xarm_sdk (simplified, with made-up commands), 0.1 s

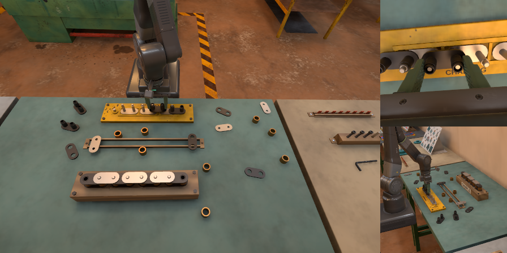R 306 44 55, 0 0 -100, 1 -100 0, 57. Base. Camera 837 140 626, -60 5 -80, 2 100 5
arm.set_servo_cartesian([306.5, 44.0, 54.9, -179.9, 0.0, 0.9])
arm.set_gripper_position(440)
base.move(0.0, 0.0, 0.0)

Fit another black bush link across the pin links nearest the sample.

arm.set_servo_cartesian([305.9, 43.5, 47.2, -179.9, 0.0, 0.8])
arm.set_gripper_position(363)
base.move(-0.1, -0.1, 0.0)
